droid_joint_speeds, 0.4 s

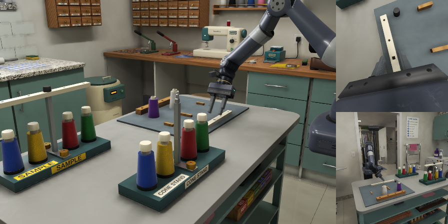R joints 9 58 75 39 60 -124, 569 45 861, -1 56 -83, 100 2 0, 39. Torso joints 522. Base. Camera -32 1207 1274, 56 -77 -31, -81 -59 -1

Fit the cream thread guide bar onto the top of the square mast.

[0.00, 0.02, -0.01, 0.00, -0.01, -0.01, 0.64, 0.000, 0.000, 0.000, 0.000]
